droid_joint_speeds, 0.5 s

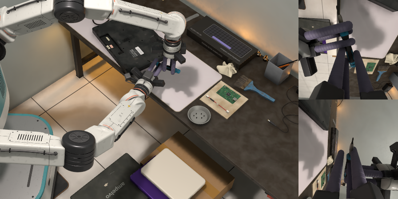R joints 87 5 65 74 111 -30 35, 705 293 149, 43 90 0, -73 34 59, 21. L joints 126 -9 -17 65 42 -76 -16, 747 260 157, -1 1 -100, 43 90 0, 27. Torso joints 314. Camera 648 -1043 1582, 1 62 -78, 100 2 3

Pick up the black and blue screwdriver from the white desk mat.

[0.00, 0.00, 0.00, 0.00, 0.00, 0.00, 0.00, 1.00, -0.01, 0.01, 0.00, -0.02, 0.00, -0.02, 0.01, 0.58, 0.000]
